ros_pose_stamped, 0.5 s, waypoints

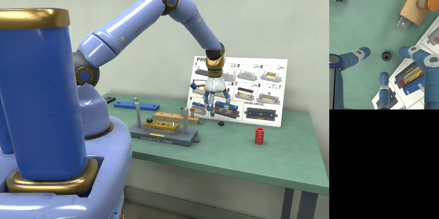R 416 -433 76, 3 -4 -100, 91 -41 4, 55, tips 0 -35 147, 31 18 147, -30 18 146. Base. Camera -652 -258 469, 94 3 -34, 3 -100 -3
pose: {position: {x: 0.4160, y: -0.4335, z: 0.0757}, orientation: {x: 0.839, y: 0.543, z: 0.001, w: 0.025}}
gripper: {position: 0.0545}
thumb: {thumb_x: 0.0000, thumb_y: -0.0346, thumb_z: 0.1466}
index: {index_x: 0.0310, index_y: 0.0181, index_z: 0.1466}
middle: {middle_x: -0.0305, middle_y: 0.0178, middle_z: 0.1464}
base: {forward: 0.0000, left: 0.0000, turn_left: 0.000}

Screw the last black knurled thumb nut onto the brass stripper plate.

pose: {position: {x: 0.4266, y: -0.4683, z: 0.0449}, orientation: {x: 0.821, y: 0.571, z: -0.006, w: -0.005}}
thumb: {thumb_x: 0.0000, thumb_y: -0.0347, thumb_z: 0.1466}
index: {index_x: 0.0308, index_y: 0.0186, index_z: 0.1465}
middle: {middle_x: -0.0309, middle_y: 0.0171, middle_z: 0.1464}
base: {forward: -0.0001, left: -0.0001, turn_left: 0.000}
